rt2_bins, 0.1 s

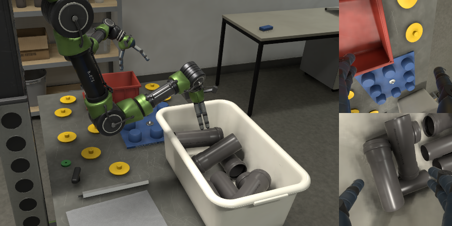R 586 -115 248, 25 -13 -96, -30 -95 5, 108, tips 0 -63 146, 12 62 147, -12 62 147. L 497 563 223, 28 -27 -92, 90 -27 35, 126, tips 0 75 145, 12 -74 147, -12 -74 147. Base. Camera -37 -1298 1038, 32 80 -50, 93 -35 4

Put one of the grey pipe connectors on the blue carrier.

0 128 135 114 132 130 139 46 128 128 128 128 128 128 128 128 128 128 128 128 128 128 128 0 128 128 128 128 128 128 128 128 128 128 128 128
